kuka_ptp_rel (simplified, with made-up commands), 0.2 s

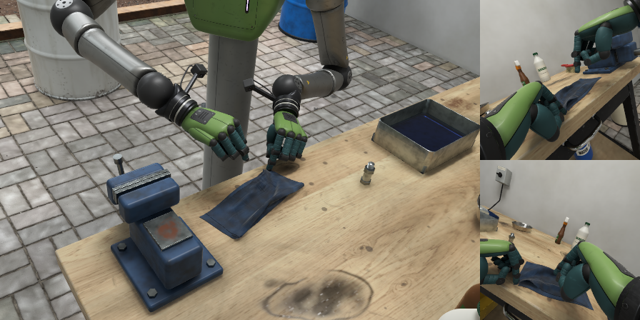R joints 68 14 -86 78 115 -17 -30, 541 202 979, -6 61 -79, 41 74 54, 0, tips 21 44 80, 18 46 124, 6 44 75, -10 41 66, -22 38 60. L joints -20 17 -9 131 -32 -47 64, 461 247 910, 63 -5 -77, -71 -44 -55, 0, tips 21 -44 80, 17 -47 124, 6 -43 74, -10 -40 66, -23 -39 59. Camera 1224 361 1518, -77 -19 -62, -30 95 9

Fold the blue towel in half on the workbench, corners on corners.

R: PTP_REL {A1 7.58, A2 0.31, A3 -5.82, A4 -1.46, A5 -2.76, A6 2.89, A7 8.55}
R: SET_index({index_x -0.6, index_y 1.3, index_z 0.4})
L: SET_index({index_x -0.1, index_y -0.5, index_z 1.0})
